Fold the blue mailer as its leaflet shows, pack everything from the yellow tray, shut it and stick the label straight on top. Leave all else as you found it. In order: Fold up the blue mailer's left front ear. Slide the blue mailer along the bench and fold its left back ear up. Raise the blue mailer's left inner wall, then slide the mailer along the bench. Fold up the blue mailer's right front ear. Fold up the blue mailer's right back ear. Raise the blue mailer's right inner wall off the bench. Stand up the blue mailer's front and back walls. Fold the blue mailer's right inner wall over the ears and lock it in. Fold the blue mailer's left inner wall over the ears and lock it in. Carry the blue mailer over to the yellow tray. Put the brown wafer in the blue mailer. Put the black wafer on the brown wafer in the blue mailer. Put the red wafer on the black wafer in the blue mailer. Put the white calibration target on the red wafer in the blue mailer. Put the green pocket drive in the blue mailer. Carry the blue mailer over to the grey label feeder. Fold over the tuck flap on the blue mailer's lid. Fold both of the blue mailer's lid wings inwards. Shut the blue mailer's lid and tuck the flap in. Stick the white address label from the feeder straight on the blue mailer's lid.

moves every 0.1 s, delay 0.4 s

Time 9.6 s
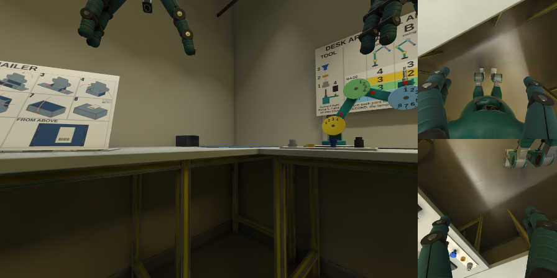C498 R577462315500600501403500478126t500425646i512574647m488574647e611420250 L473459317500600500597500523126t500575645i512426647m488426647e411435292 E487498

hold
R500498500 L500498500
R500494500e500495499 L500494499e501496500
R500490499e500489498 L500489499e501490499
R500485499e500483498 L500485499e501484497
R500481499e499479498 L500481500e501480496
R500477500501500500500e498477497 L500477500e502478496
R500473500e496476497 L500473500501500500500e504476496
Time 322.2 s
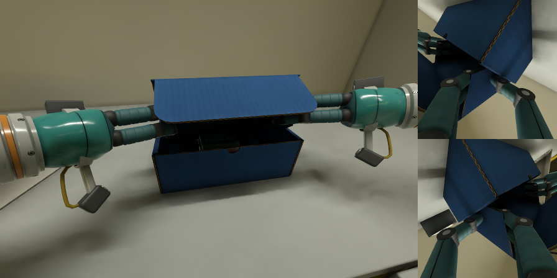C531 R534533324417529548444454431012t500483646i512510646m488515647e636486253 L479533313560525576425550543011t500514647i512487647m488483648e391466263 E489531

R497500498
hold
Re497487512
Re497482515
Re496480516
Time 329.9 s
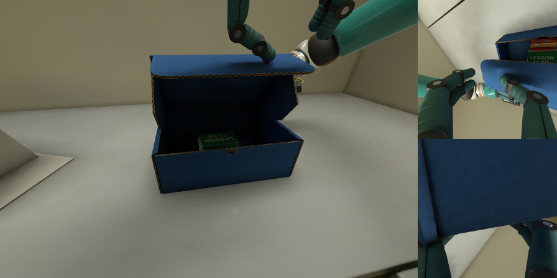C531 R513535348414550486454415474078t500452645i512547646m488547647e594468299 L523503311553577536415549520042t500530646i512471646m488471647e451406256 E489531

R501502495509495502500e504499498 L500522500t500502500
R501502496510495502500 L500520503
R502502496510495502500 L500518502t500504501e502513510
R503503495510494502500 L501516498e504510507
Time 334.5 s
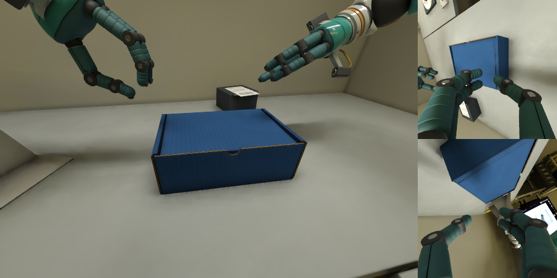C531 R532516342414550487494465407044t500465645i512527646m488526646e612460287 L469517320558582499418558501017t500519645i512484646m488485647e408429263 E489531

Rt500505499i500496499m500496499 Lt500496500i500505500m500505500
Rt500513496i500490497m500490497 L500501500t500496500i500505500m500504500
Rt500501500i500501500m500501500 Lt500496500i500504500m500503500
R500501500 Lt500496500
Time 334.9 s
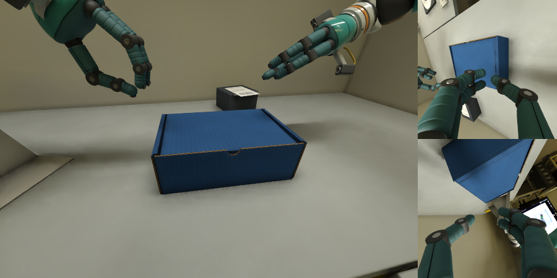C531 R533515342414550486494465407040t500469645i512526647m488526647e613460286 L469517320557582500418557501007t500514645i512490647m488491647e408429263 E489531

Lt500496500
Lt500498499i500502499m500503499
Lt500491495i500508496m500508496
R499500500 Lt500483491i500514493m500514493
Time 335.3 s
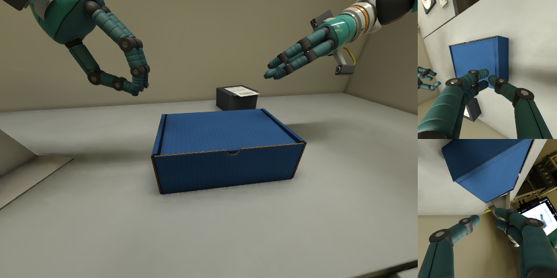C531 R533515342414550486494465407029t500476644i512523646m488522646e613460287 L469517320557582500418557501000t500509645i512495647m488495647e408429263 E489531

R496498503500502502500 Lt500482490i500515492m500515492
R489494509500506506500 Lt500490495i500509496m500509496
R482490515499510510500 Lt500497499i500503499m500503499
R478485522498515514500 Lt500502501i500499501m500499501
R477482529497519517500 Lt500502500m500499500
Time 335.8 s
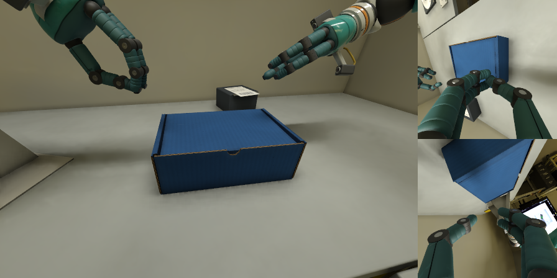C531 R532515342414550486494465407036t500473645i512526646m488526646e613460287 L469517320557582500418557501000t500505644i512498645m488499645e408429263 E489531

R480481534495523519500
R487482538491527520500
R497486542487530519500 Lt500499500
R507494543483531518500
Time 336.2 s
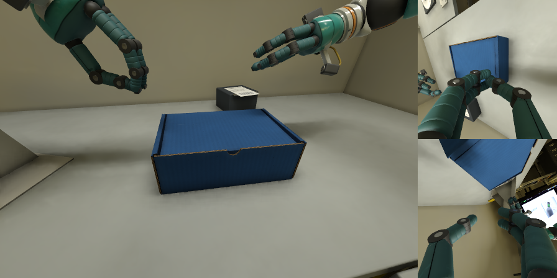C531 R525511348407537499486462409036t500473645i512526647m488526646e612463287 L469517320557582500418557501000t500505644i512498646m488498646e408429263 E489531

R515504539479531517500
R523516533476529515500 Lm500501500
R526526525473527513500
R527533516471524512500
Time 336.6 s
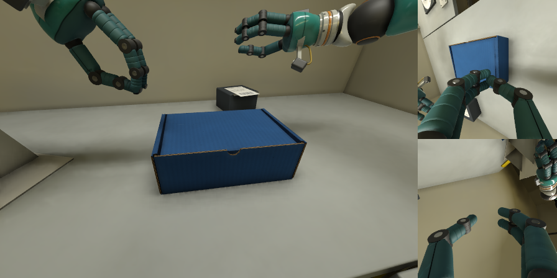C531 R519502366406512533466444424036t500473645i512526647m488526646e613472287 L469517320557582500418557501000t500507644i512498646m488497646e408429263 E489531

R525536506471519510500
R521535498473514509500e505520489
R516533493475511508500e504521488 Li500501499
R511529489479507506500e503518490
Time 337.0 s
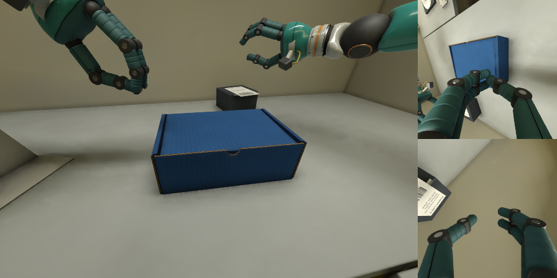C531 R529508381426511567458415467036t500473645i512526647m488526646e615484284 L469517320557582500418557501000t500506644i512498646m488497646e408429263 E489531

R508519490485505504500e502511492
R504514492489503503500e501507495
R501506496e501503498 Li500501500
R501504499498500500500e500501500
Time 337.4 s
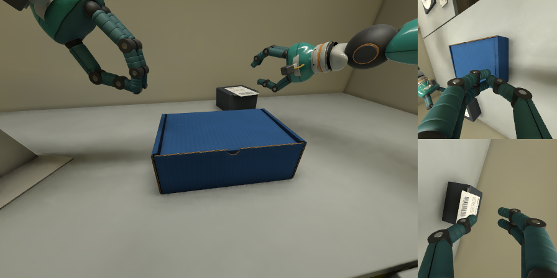C531 R538524381440531573469406514036t500473645i512526647m488526646e617493279 L469517320557582500418557501000t500506644i512498646m488497646e408429263 E489531

hold
R500498500
hold
R498505504501500501500
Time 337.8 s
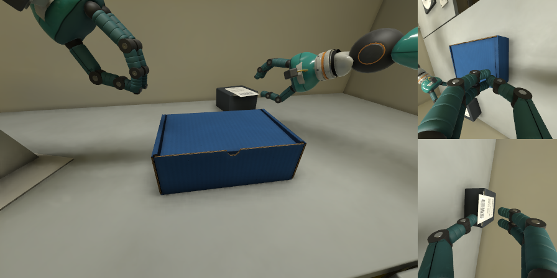C531 R540530378442540570474408531036t500473645i512526647m488526646e618497276 L469517320557582500418557501000t500506644i512498646m488497646e408429263 E489531

R493514513504499503500
R490519518505498503500
R490516517503499502500
R492511513502500501500
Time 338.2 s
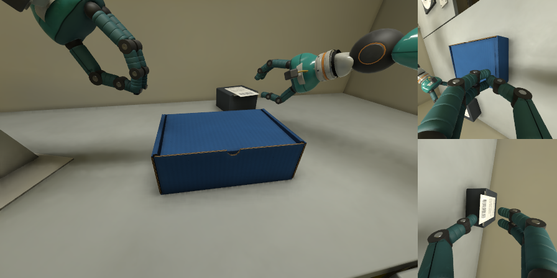C531 R541531378442541570474409532036t500473645i512526647m488526646e618497276 L469517320557582500418557501000t500506644i512498646m488497646e408429263 E489531

R492510510
R494507509
hold
R499500501
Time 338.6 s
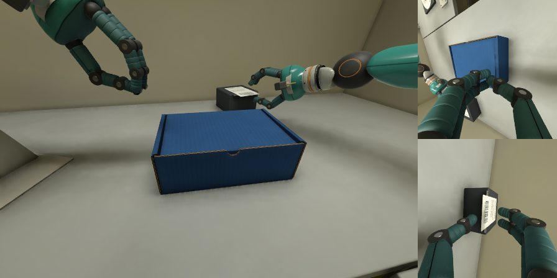C531 R537537384439535571477406526036t500473645i512526647m488526646e612500281 L469517320557582500418557501000t500506644i512498646m488497646e408429263 E489531

R500500500
hold
hold
Rt500504500i500495500m500495500
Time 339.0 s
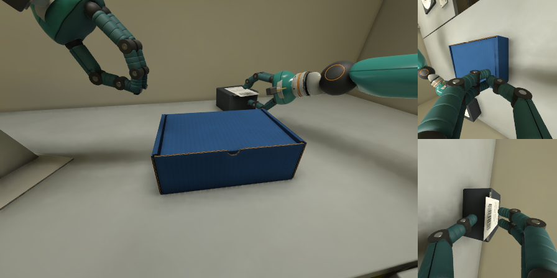C531 R534540387439534571477406526036t500473645i512526647m488526646e607504282 L469517320557582500418557501000t500506644i512498646m488497646e408429263 E489531

hold
Rt500504500i500495500m500495500
Rt500504500i500495500m500495500
Rt500504500i500495500m500495500
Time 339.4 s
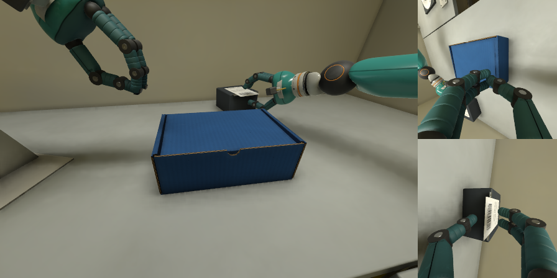C531 R534540387439534571477406526036t500473645i512526647m488526646e607504283 L469517320557582500418557501000t500506644i512498646m488497646e408429263 E489531

Rt500504500i500495500m500495500
Rt500504500i500495500m500495500
Rt500504500i500495500m500495500
Rt500504500i500495500m500495500
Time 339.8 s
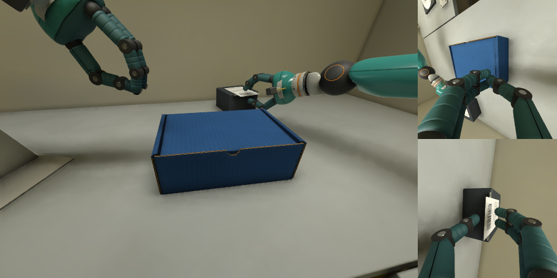C531 R534540387439534571477406526024t500478645i512520647m488520647e607504283 L469517320557582500418557501000t500506644i512498646m488497646e408429263 E489531

Rt500504500i500495500m500495500
Rt500504500i500495500m500495500
Rt500504500i500495500m500495500
Rt500504500i500495500m500495500
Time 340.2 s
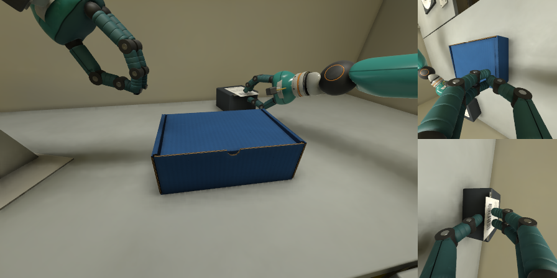C531 R534540387439534571477406525013t500483645i512514647m488514647e607504283 L469517320557582500418557501000t500506644i512498646m488497646e408429263 E489531

Rt500504501i500495500m500495500
Rt500504501
Rt500505500i500499499m500499499
Rt500504498i500495498m500495498
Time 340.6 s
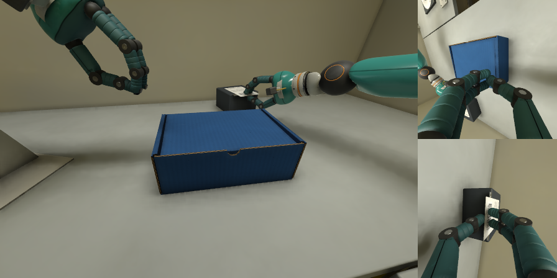C531 R534540387439534571477406525003t500488645i512508647m488508647e607504282 L469517320557582500418557501000t500506644i512498646m488497646e408429263 E489531

Rt500511494i500489495m500489495
Rt500518490i500483492m500483492
Rt500520488i500482491m500482491
hold
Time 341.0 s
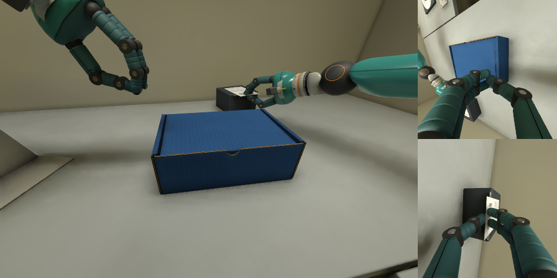C531 R534540387439534571477406525000t500491646i512508647m488507647e607504282 L469517320557582500418557501000t500506644i512498646m488497646e408429263 E489531

hold
Rt500519490
R500502499499500500500
hold
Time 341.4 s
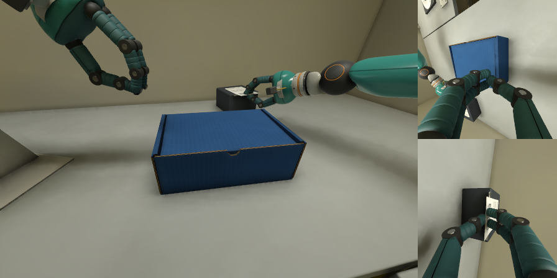C531 R534539387439534571477406525000t500492645i512505646m488505646e607504283 L469517320557582500418557501000t500506644i512498646m488497646e408429263 E489531

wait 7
R501500499
R501498498
R502496496
R503492493
R505488489
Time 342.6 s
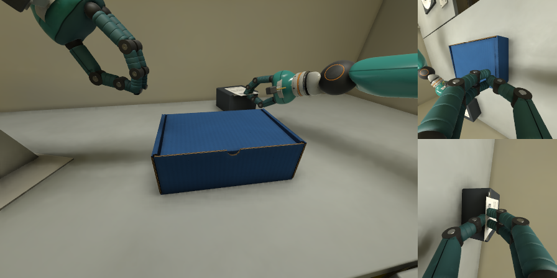C531 R534539387439534571478406526000t500492645i512505646m488505646e607504283 L469517320557582500418557501000t500506644i512498646m488497646e408429263 E489531

R505484489e514493492
R505481488
R506479486
R506475486
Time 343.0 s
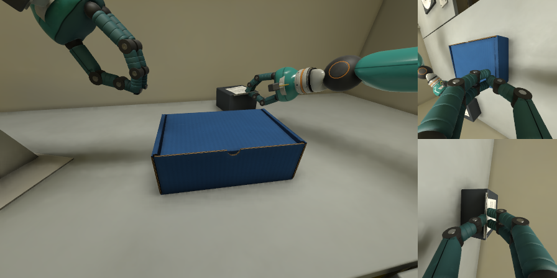C531 R535537385439534571478406526000t500493644i512505646m488505646e609501282 L469517320557582500418557501000t500506644i512498646m488497646e408429263 E489531

R505476486
R499480484500501500500
R491487480501503501500e501526484
R486490477502506502500e491546481
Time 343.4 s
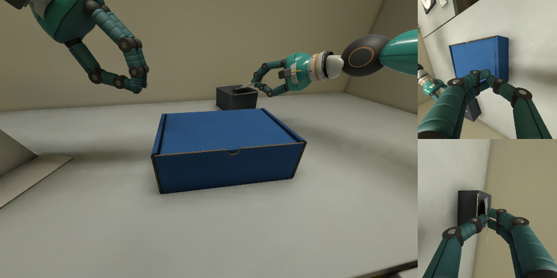C531 R538527380439534571477406526000t500493644i512505646m488505646e615498278 L469517320557582500418557501000t500506644i512498646m488497646e408429263 E489531

R486491476503508502500e485548481
R481489471504510501500
R476487464504513502500
R474486460504514502500
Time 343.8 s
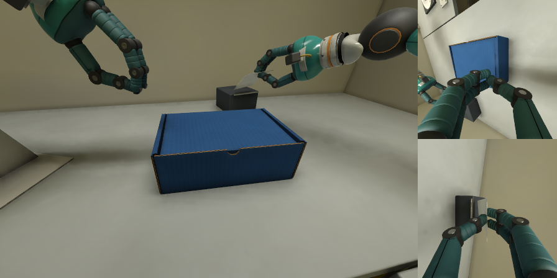C531 R536520372441533573479406526000t500493644i512505646m488505646e619501273 L469517320557582500418557501000t500506644i512498646m488497646e408429263 E489531

R474485460504514502500
R482489472503510502500
R493496489
R498500499
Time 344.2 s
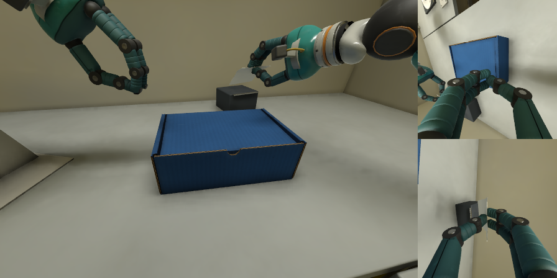C531 R527515358453528584486404524000t500493644i512505646m488505646e610523264 L469517320557582500418557501000t500506644i512498646m488497646e408429263 E489531

hold
hold
hold
R499500500
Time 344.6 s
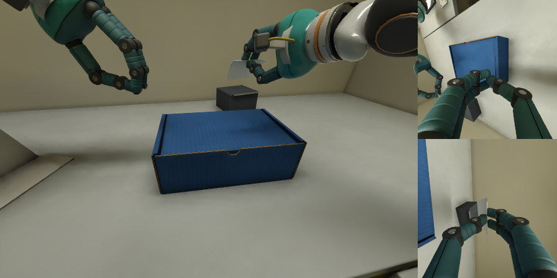C531 R522511349463524590491403522000t500493644i512505646m488505646e598535260 L469517320557582500418557501000t500506644i512498646m488497646e408429263 E489531

R499500500
hold
hold
Re505495503
Re517483510
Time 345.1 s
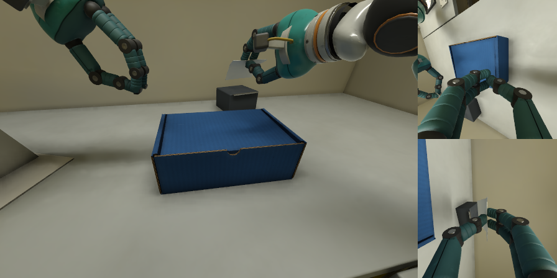C531 R522511349463524589491403522000t500493644i512505646m488505646e597535261 L469517320557582500418557501000t500506644i512498646m488497646e408429263 E489531

R500500500e526472516
Re526466518
R500501500e524464518
Re520463518
Re517462517
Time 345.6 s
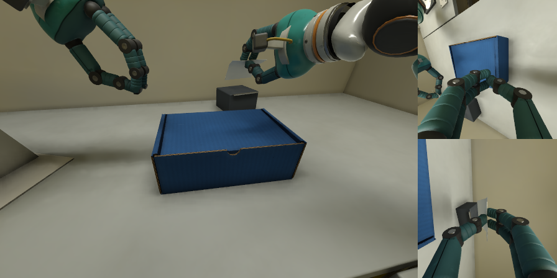C531 R521511349463524590490403522000t500493644i512505646m488505646e601531263 L469517320557582500418557501000t500506644i512498646m488497646e408429263 E489531

Re513462516
Re510462516
Re508463515
R500501500e505464514
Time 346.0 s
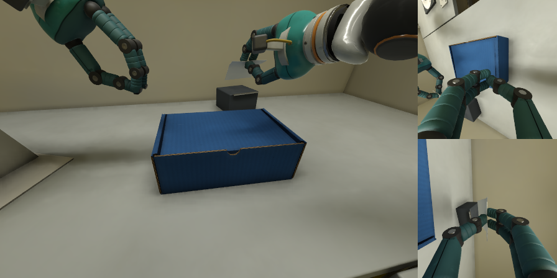C531 R521511349463524590491403522000t500493644i512505646m488505646e611516270 L469517320557582500418557501000t500506644i512498646m488497646e408429263 E489531

Re502465513
Rt500517491i500483491m500483491e500466512
Re499467512
Re497469511
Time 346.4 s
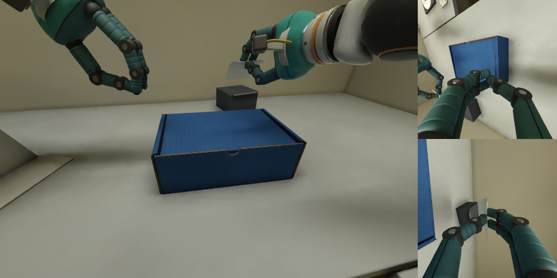C531 R521511349463524590491403522000t500493644i512505646m488505646e615500277 L469517320557582499418557501000t500506644i512498646m488497646e408429263 E489531

Re495470510
R501499500e494470509
Re493472509
Re491473509
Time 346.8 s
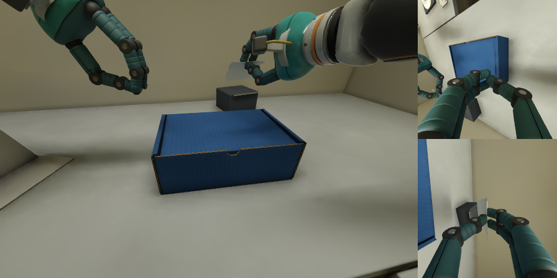C531 R521511349462523590491403521000t500493645i512505646m488505646e616485283 L469517320557582500418557501000t500506644i512498646m488497646e408429263 E489531

Re490473508
Re488473508
Re488474507
Re485474507
